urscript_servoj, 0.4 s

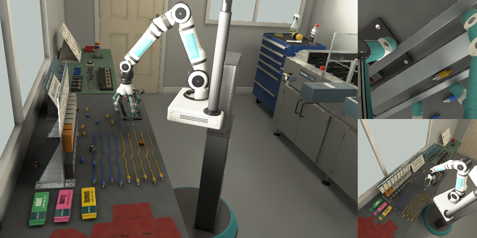R joints -10 14 130 1 36 -20, 445 74 89, 0 1 -100, 86 50 0, 99, tips 0 -57 147, 88 -29 145, 34 46 147, -34 47 147, -100 -32 140. Torso joints 693. Base. Camera -221 1751 883, 19 -89 -42, -97 -24 8
servoj([-0.1829, 0.2370, 2.2701, 0.0129, 0.6362, -0.3538])
rq_move(96)
set_thumb([0.000, -0.057, 0.147])
set_index([0.088, -0.029, 0.145])
set_middle([0.034, 0.046, 0.147])
set_ring([-0.034, 0.047, 0.147])
set_little([-0.100, -0.032, 0.140])
set_torso([0.693])
set_base([0.000, 0.000, 0.0000])

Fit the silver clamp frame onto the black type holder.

servoj([0.0639, 0.2857, 2.1974, 0.0017, 0.6562, -0.5606])
rq_move(120)
set_thumb([0.000, -0.050, 0.146])
set_index([0.089, -0.029, 0.145])
set_middle([0.032, 0.040, 0.147])
set_ring([-0.033, 0.041, 0.146])
set_base([0.000, 0.000, -0.0001])
